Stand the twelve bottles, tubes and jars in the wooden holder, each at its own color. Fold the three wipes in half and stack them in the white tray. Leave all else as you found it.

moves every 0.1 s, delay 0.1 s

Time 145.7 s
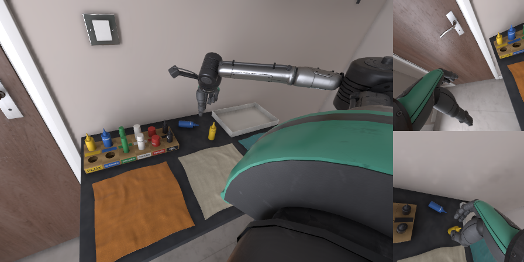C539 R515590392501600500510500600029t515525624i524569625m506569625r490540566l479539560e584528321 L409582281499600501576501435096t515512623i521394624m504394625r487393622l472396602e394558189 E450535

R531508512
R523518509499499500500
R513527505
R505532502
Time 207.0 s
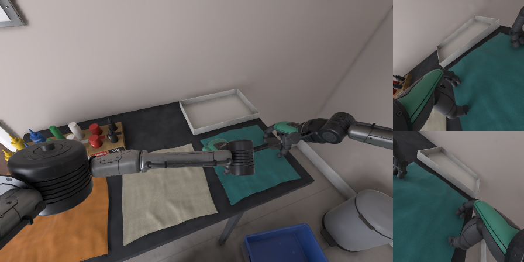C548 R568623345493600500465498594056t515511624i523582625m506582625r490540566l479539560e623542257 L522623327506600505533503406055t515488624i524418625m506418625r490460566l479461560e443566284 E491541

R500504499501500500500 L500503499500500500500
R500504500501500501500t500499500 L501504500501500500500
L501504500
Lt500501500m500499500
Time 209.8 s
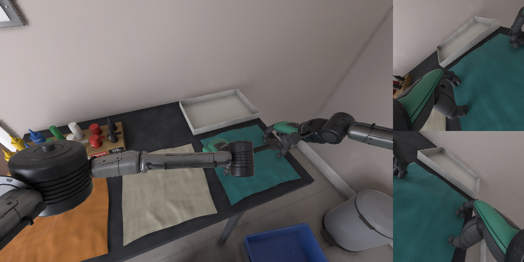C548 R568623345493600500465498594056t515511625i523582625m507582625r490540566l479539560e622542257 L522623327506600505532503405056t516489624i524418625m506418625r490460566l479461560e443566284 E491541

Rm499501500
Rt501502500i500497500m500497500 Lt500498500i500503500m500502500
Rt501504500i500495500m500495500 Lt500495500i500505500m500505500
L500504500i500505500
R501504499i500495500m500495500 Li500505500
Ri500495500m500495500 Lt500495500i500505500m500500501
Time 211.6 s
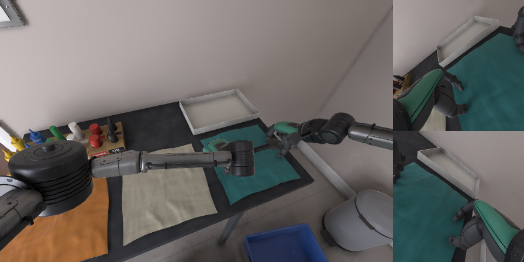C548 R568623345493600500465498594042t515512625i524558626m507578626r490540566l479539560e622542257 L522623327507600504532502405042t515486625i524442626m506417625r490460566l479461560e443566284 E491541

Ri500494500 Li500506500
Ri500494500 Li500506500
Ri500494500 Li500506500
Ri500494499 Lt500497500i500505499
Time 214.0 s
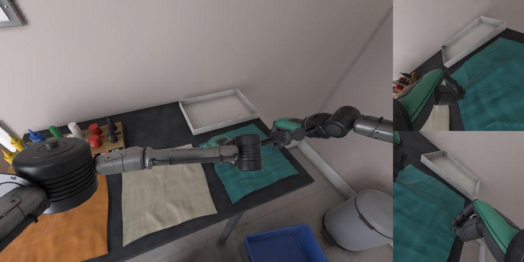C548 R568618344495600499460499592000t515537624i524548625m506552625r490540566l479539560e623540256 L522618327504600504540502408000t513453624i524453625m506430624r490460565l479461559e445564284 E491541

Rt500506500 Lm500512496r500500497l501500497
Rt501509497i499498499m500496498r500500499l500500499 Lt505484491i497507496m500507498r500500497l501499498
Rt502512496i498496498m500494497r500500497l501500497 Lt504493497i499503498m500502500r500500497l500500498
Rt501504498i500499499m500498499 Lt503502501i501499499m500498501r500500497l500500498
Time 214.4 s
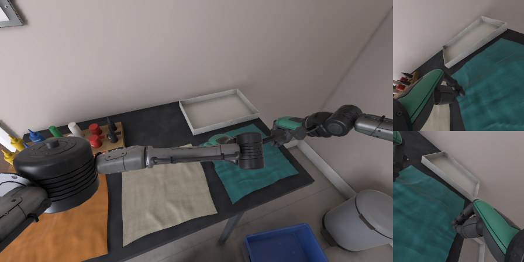C548 R568618344495600499460499591000t514541624i523548625m506550625r490540565l479539559e623540256 L522618327504600504540502408000t512444620i522455623m506435623r490460561l479460555e445564284 E491541

Rt501503499i500501500r500500497l501500497 Lt502509504i502496500m500494502r500500497l500500498
Rt501503499r500501498l500501498 Ll500499498
Rt501504499i500501500 Li501497501m500497501r499499499l500499499
Lt501509504i501494502r500499505l500501505
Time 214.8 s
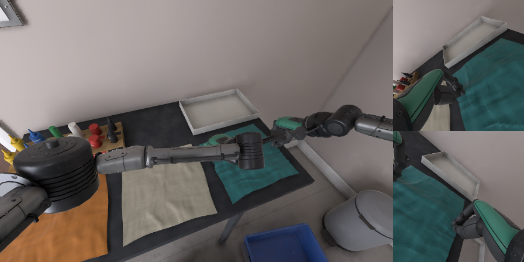C548 R568618344495600499460499592000t514540625i523548625m506550625r490541562l479540556e623540256 L522618327504600504540502408000t512449622i524453623m506430625r490460558l479460553e445564284 E491541

Rr500500499 L500500500i501496502m500504501r500500508l500501507
hold
Lm500505500
Lt501501500m500506500
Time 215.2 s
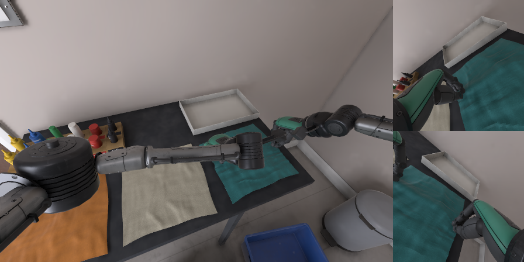C548 R568618344495600499460499592000t514540625i523548625m506550625r491541561l479540556e623540256 L522618327504600504540502408000t513457625i525449625m506435626r490460566l478461560e445564284 E491541

Ri501502500 Lm500506500
Lt501504500i500498500m499500500
Rt501504498 Lt502506500i500494500m498494499
Rt501503498 Li499494501m498491502
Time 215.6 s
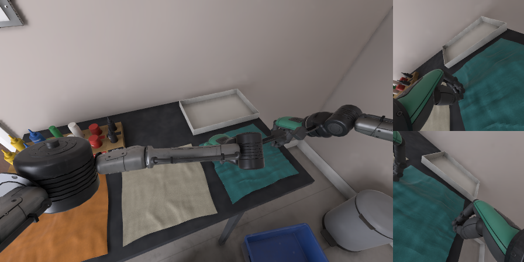C548 R568618344495600499460499592000t514540624i523548625m506550625r491541561l479540556e623540256 L522618327504600504540502408003t514460625i525447625m505436625r490460566l479461560e445564284 E491541

Rr499500500 Lt501506499i500487503m499488503
Rt501504499 Lt500506499i499487503m500488503
Li499487502m500488502
Li498487501m500488501
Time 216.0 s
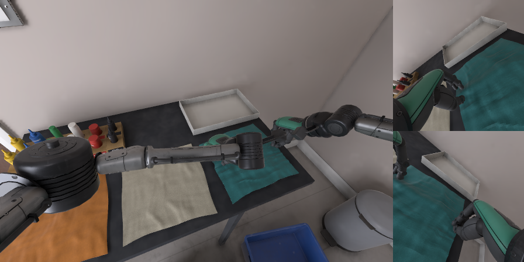C548 R568618344495600499460499592000t514539624i523547625m506550625r490541561l479540556e623540256 L522618327504600504540502408025t515466624i524432628m504421629r490460566l479461560e445564284 E491541

Lt500501500i497487501m500489500
Rr500501499l500500499 Li497487500m500490499
Li498487499m500491499
Li499487498m500491498
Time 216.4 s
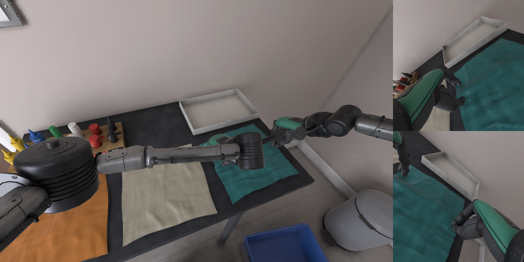C548 R568618344495600499460499592000t514540624i523547625m506550625r490541561l478540555e623540256 L522618327504600504540502408041t515467624i521415628m504408629r490460566l479461560e445564284 E491541

Li500487498m500491498
Li500491499m500491498
Rt500499500i500505502m499502500 Li500494499m500491498
Rt500493500i500506502m499506500 Li500495499
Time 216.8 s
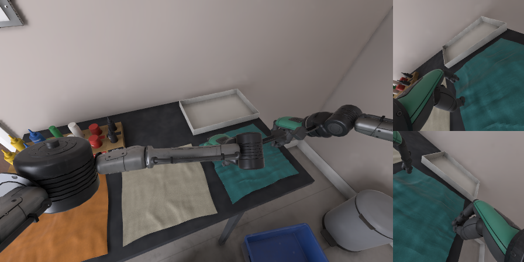C548 R568618344495600499460499592000t514539624i523548625m506550625r490542560l478540555e623540256 L522618327504600504540502408053t515467624i520402626m504396626r490460566l479461560e445564284 E491541

Ri500506502m499506500 Li501494498m500497499
Ri499508502m499508502
Ri499509502m499511504 Li500496499
Ri498509502m500511504 Li500499500
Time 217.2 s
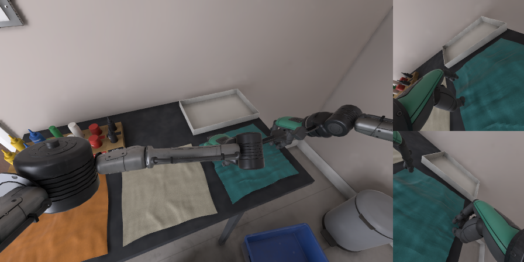C548 R568618344495600499460499592011t514533624i522557627m505560627r490542560l478540555e623540256 L522618327504600504540502408058t515467624i521395624m504394625r490460566l479461560e445564284 E491541

Ri498509501m500510502
Ri498509501m500509501 Li500499500
Ri499508501m500509501 Li500499500
Ri499508501m500509501
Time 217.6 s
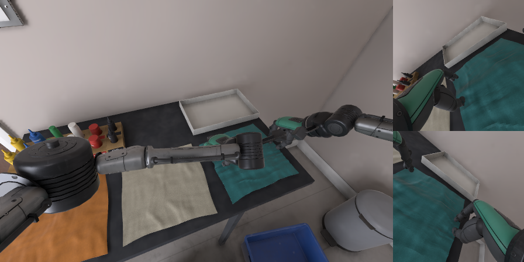C548 R568618344495600499460499592022t514533624i520566629m505573629r490542560l478540555e623540256 L522618327504600504540502408058t515467624i521395624m504394625r490460566l479461560e445564284 E491541

Ri500509500m500509500
Ri500509500m500509499
Ri500509500m500509499
Rm500510499
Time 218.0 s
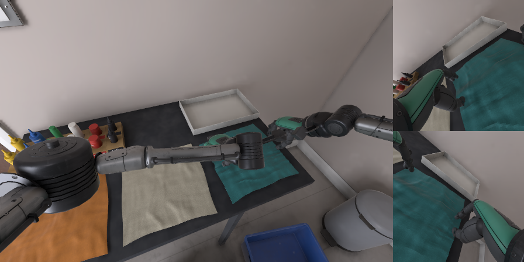C548 R568618344495600499460499592033t514532624i520575629m504585629r490542560l478540555e623540256 L522618327504600504540502408058t515467624i521394624m504394625r490460566l479461560e445564284 E491541

R500500499i500508500m500510499 L501501498
R500501499i500508500m500510499 L501501496
R500503498i501509499m500510498 L502502493
R499504497i501509499m500510498 L502502492500499500500
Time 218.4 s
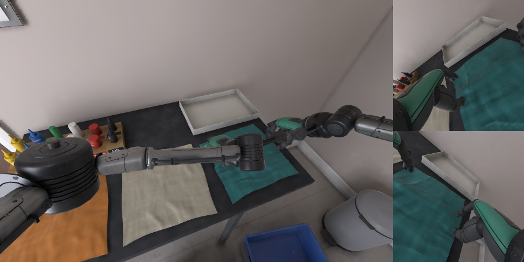C548 R568619344495600499460499592042t514532624i520582629m504597628r490542560l478540555e623540256 L522618326504600504540502408058t515467624i521394624m504394625r490460566l479461560e446565284 E491541

R499504496i501508499m500510498 L502503491
R500504496i500508499 L502503491
R500505498i500508499 L502504491
R500505499i500508498 L502504492
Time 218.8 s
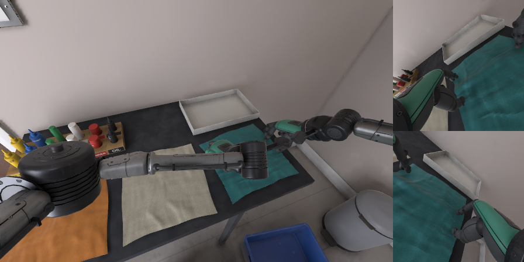C548 R567621342495600499460499591051t514532624i520590628m504606626r490542560l478540555e623540256 L523620322504600504541502409058t515467624i521394624m504394625r490460566l479461560e446566283 E491541

R500504500i500509498 L501505495
R500503500i500508498 L500506498
L500505499
Ri500508498
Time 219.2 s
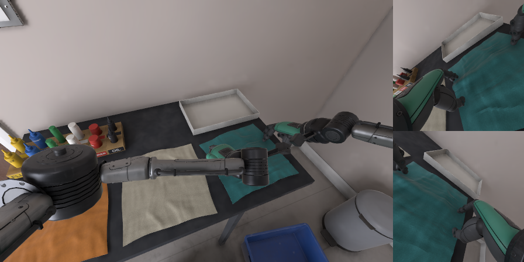C548 R568622342495600499460499592054t514533624i520595627m504606626r490542560l478540555e623540256 L523622321504600504541502409058t515467624i521394624m504394625r490460566l479461560e447568283 E491541

Ri501507498
Ri501508498
Ri501507498
R499501500 L499501501
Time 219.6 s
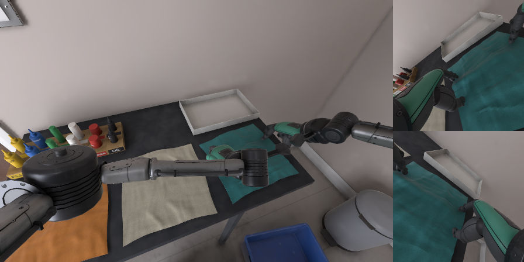C548 R568622342495600499460499592057t514533624i521602625m504606626r490542560l478540555e623540256 L523622321504600504541502409058t515467624i521394624m504394625r490460566l479461560e447568283 E491541

R499503500 L499502501
R500505499 L500504500
R500505499 L500504499
R500505499 L500504499
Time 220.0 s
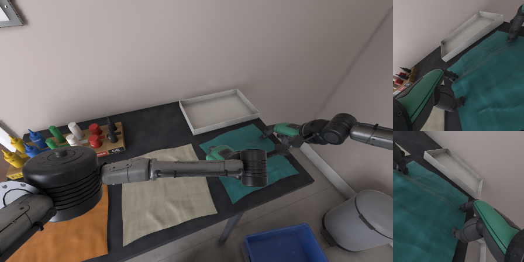C548 R567623343495600499460499592059t514533624i521605624m504607625r490542560l478540555e623541256 L523623321504600505541502409057t515466624i521394624m504394625r490460566l479461560e447568283 E491541

R500505500 L500504500t502498499
R500505500
L500504501t503500499
hold
L500504501t504499499
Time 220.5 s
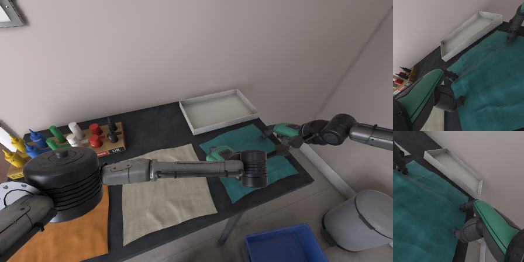C548 R567623343495600499460499592059t514533624i521605624m504607625r490542560l478540555e623541257 L524623321504600505541503409057t515466623i521394624m504393625r490460566l479461560e447568283 E491541

Lt503498500
L500504501t500500501
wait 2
Lt500499501
Lt501498500
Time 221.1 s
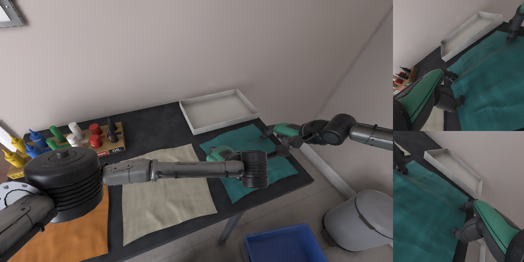C548 R567623343495600499460499592058t514533624i521605625m504607625r490542560l478540555e623541257 L524623321504600505541503409056t516464623i521394624m504393625r490460566l479461560e447568283 E491541

Ri500498501m500497500 Lt502497499
Ri500502499m500490501
Lt503499499
Ri500501499m500491500 Lt501500500
Ri500497501m500492500 Lt500501501
Ri500495501m500493500 Lt499501501
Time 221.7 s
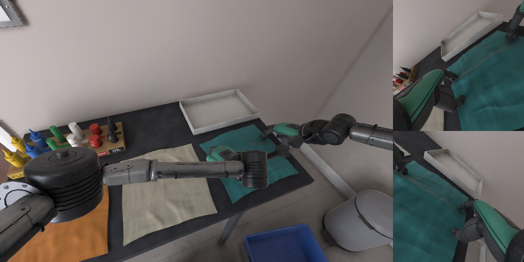C548 R567623343495600499460498591056t514532624i521605624m504599625r490542560l478540555e623541257 L524623321504600505541503409056t516465623i521394624m504393625r490460566l479461560e447568283 E491541

Ri500495501
Lt501500500
Ri500496500 Lt501498500
Ri500495500 Lt502497499
Ri500495500 Lt502497498
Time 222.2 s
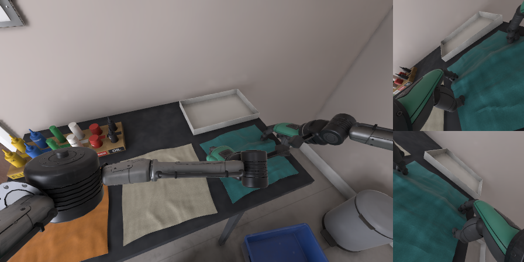C548 R567623343495600499460498591050t514532624i521596625m504598625r490542560l478540555e623541257 L524623321504600505541503409056t516465623i521394624m504393625r490460566l479461560e447568283 E491541

Lt503498499
Lt501500500
Lt498503502i500503501m500503501
Lt497503502i500501500m500511501
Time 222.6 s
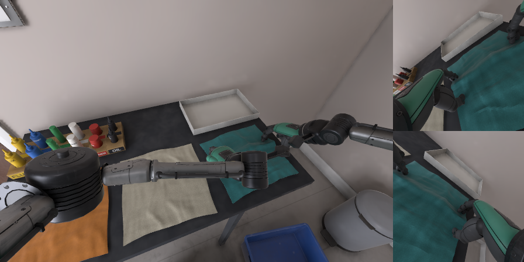C548 R567623343495600499460498591050t514532624i521595625m504598625r490542560l478540555e623541257 L524623321504600506541504409053t518463622i521395624m504394625r490460566l479461560e447568283 E491541

Lm500511501
Lt498504502i501500500
Li500503500m500507500
hold
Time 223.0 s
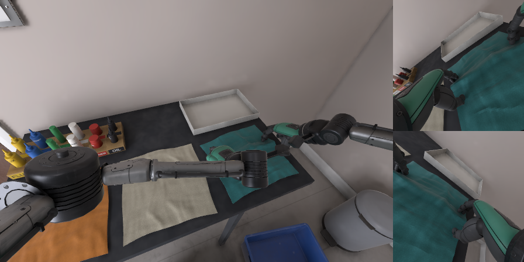C548 R567623343495600499460498591050t514532624i521594625m504598625r490542560l478540555e623541257 L524623321504600505541503409050t517463623i521397625m504400625r490460566l479461560e447568283 E491541

Lt498504501i500503500
Li500505501
Li500506501
hold
hold
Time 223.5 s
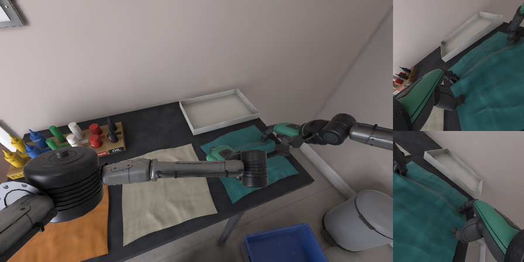C548 R567623343495600499460498591050t514532624i521594625m504598625r490542560l478540555e623541257 L524623321504600505541503409045t517463623i521404626m504402625r490460566l479461560e447568283 E491541

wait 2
Ri500489501m500488500
hold
Ri500491500m500488500
Rm500491500
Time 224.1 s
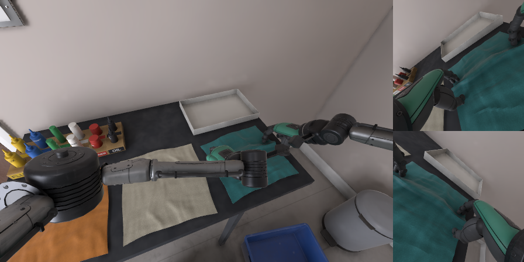C548 R567623343495600499460498591041t514532624i521585626m504591625r490542560l478540555e623541257 L524623321504600505541503409044t517463623i521405626m504402625r490460566l479461560e447568283 E491541

hold
hold
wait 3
Li500508500m500511500
hold
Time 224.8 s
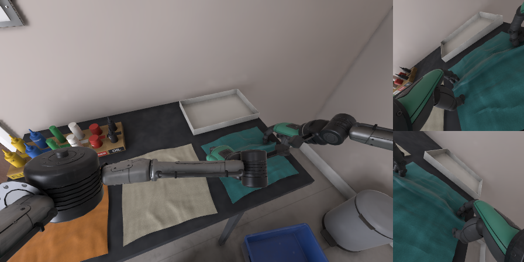C548 R567623343495600500460498591039t514532624i521583625m504587625r490542560l478540555e623541257 L524623321504600505541503409041t517463623i521410626m504406625r490460566l479461560e447568283 E491541

Li500508500m500511500
Li500506500m500509501
Lm500508501
hold
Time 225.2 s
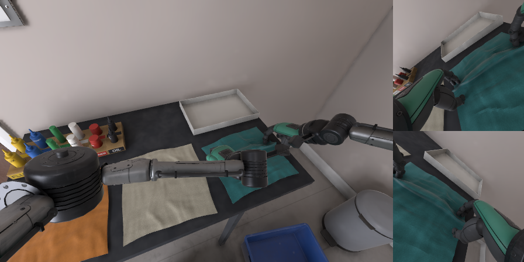C548 R567623343495600500460498591039t514532624i521583625m504587625r490542560l478540555e623541257 L524623322504600506541504409035t517465624i521417626m504411625r490460566l479461560e447568283 E491541

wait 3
Ri500491500m499491500
hold
Ri500491500
Ri500495500m500491500
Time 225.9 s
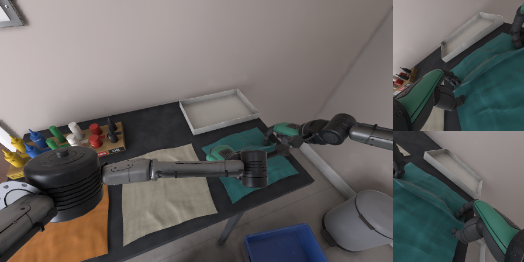C548 R567623343495600500460498591033t514531624i521574625m504583625r490542560l478540555e623541257 L524623322504600506541504409035t517465624i521417626m504411625r490460566l479461560e447568283 E491541

Rm500491500
Rm500491500
Rm500491500
Rm500491500
hold
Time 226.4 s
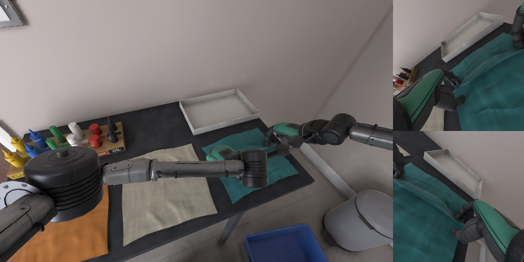C548 R567623343495600500459498591029t514532624i521571625m504580626r490542560l478540555e623541257 L524623322504600506541504409035t517465624i521417626m504411625r490460566l479461560e447568283 E491541

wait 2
Li500503500m500503500
Li500510500m500509501
Li500510500
Li500508499m500510500
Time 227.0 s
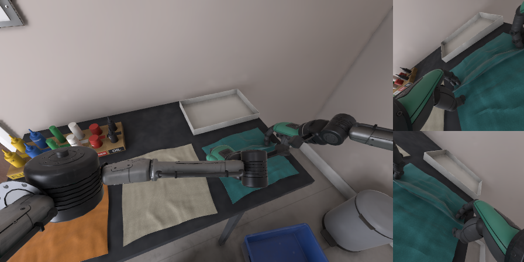C548 R567623343494600501459497591028t514532624i521571625m504579626r490542560l478540555e623541257 L524623322504600506541504409032t517465624i521425626m504412626r490460566l479461560e447568283 E491541

Li500504500m500510500
Lm500510500
hold
hold
Lm500510500
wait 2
Lm500511499
L500505497499500500500
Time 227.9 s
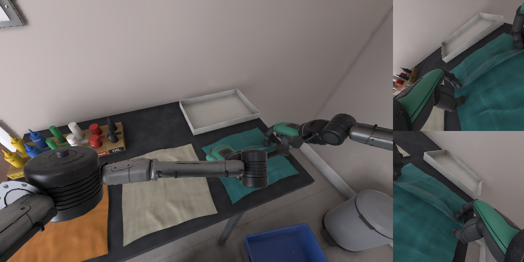C548 R567623343494600501459497591028t514532624i521571625m504579626r490542560l478540555e623541256 L524623322503600506541504409030t517466624i521429626m504413626r490460566l479461560e447568283 E491541

R502506496499500500500 L500504497
R502505496 L500504497500500500500m500509500
R502505496499501500500 L500503498m500509500
Lm500509500
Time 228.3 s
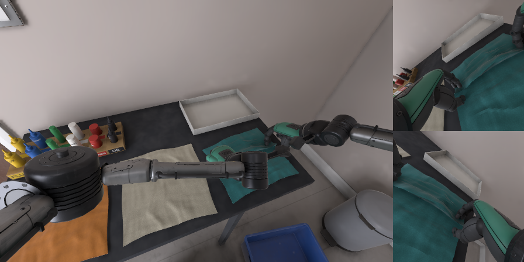C548 R567623343494600502459496591027t514533624i521571625m504579626r490542560l478540555e623541256 L524623321503600507541505409025t517465624i521429626m504420626r490460566l479461560e447568282 E491541

L500504498
hold
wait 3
R501505497499500500500 L501503497500500500500
R501504497500500500500 L501503497500500501500
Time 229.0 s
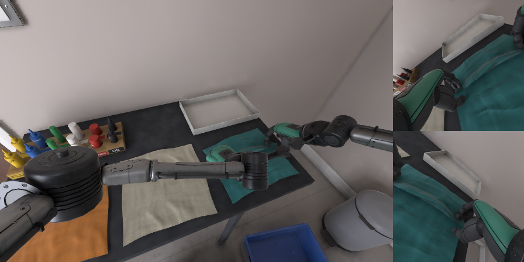C548 R567623343494600502460495591027t514533624i521571625m504578626r490542560l478540555e623541256 L524623321503600508541506409024t516466624i521429626m504424626r490460566l479461560e447568282 E491541

R502504497500500500500 L501503498500500501500
L500503499
L500503499500500500500
hold
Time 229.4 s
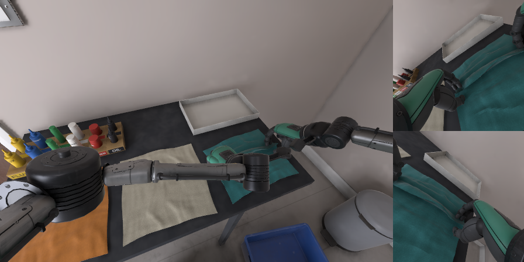C548 R567623343494600503459495591024t514534624i521571625m504574626r490542560l478540555e623541255 L524623321502600509541507409021t516464624i521429626m504427626r490460566l479461560e448568283 E491541

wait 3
Ri500494501m500493501
hold
hold
Ri500493499m500492499
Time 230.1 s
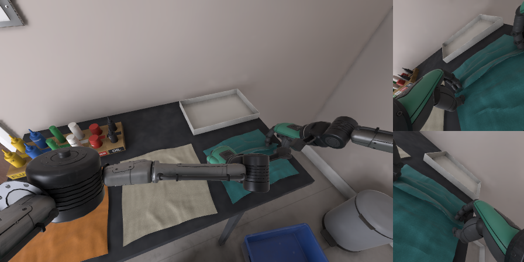C548 R567623343493600504459494591021t514533624i521566626m504572627r490542560l478540555e623541255 L524623321502600509541507409021t516464624i521429626m504427626r490460566l479461560e448568283 E491541

R502505498499501500500i500492499m500491499
hold
R502505497m500491499
R502505497m500490498
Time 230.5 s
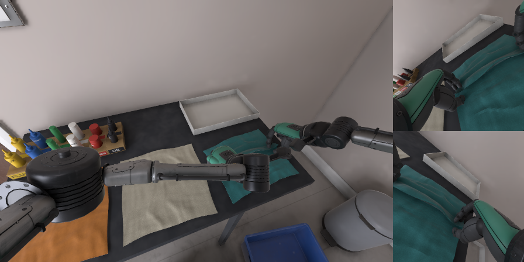C548 R567623343493600504460493591017t514533624i521558625m503571628r490542560l478540555e623540255 L524623321502600509541507409021t516465624i521429626m504427626r490460566l479461560e448568282 E491541

R502505497498500500500
Rm501490498
Rm501491498
Rm501491498
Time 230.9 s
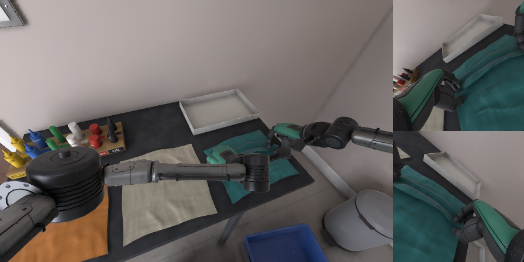C548 R567623343493600504459493591014t514533624i521558625m504566627r490542560l478540555e623540255 L524623321502600509541507409021t516465624i521429626m504427626r490460566l479461560e448568282 E491541

hold
Li500503500m500503500
Li500506501m499506501
Lm499507501
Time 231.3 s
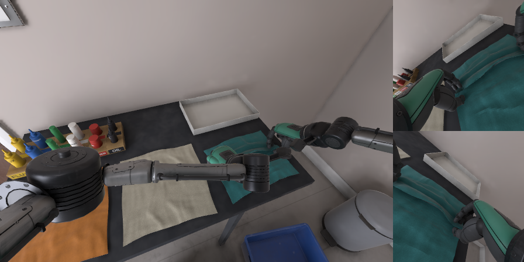C548 R567623343493600504460494591013t514533624i521558625m504563627r490542560l478540555e623540255 L524623321502600509541507409020t516465624i521431626m504427627r490460566l479461560e448568282 E491541

Li500506500m500507500
Li500508498m500509499
Li500507499
Lm500509499
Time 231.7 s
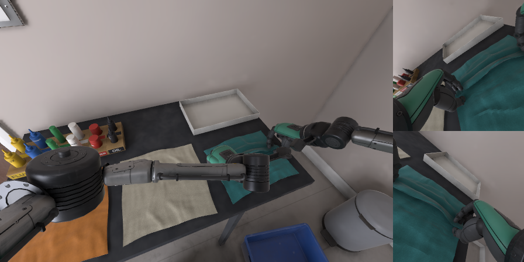C548 R567623343493600504460494591013t514533624i521558625m504563626r490542560l478540555e623540255 L524623322502600509541508409016t516467624i521441626m504430627r490460566l479461560e448568282 E491541

L500504497m500509499
Lm500509498
Lm500510498
Lm500510498
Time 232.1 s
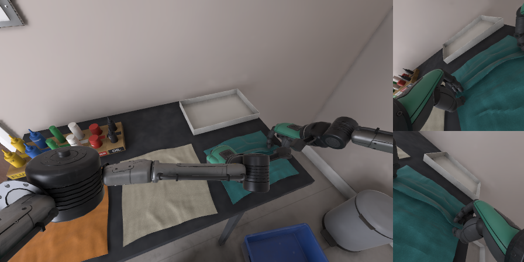C548 R567623343493600504460494591013t514533624i521558625m504563626r490542560l478540555e623540255 L523623321502600510541508409015t516467624i521442626m504433627r490460566l479461560e448568283 E491541

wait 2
L501504497499500500500
R502504497500500500500 L501503497500500500500
R502504497501500500500 L501503497501500500500
R502504497501501501500 L501503497501500500500
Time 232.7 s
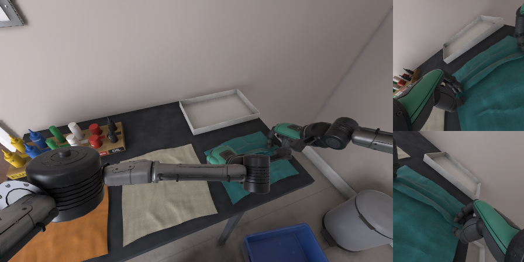C548 R567623343493600505459492591011t514534624i521558625m504561626r490542560l478540555e623540255 L524623321502599511541510409012t515467624i521442626m503436627r490460566l479461560e448568283 E491541

hold
R501503498500500500500 L500503498500500500500
R501504499
hold
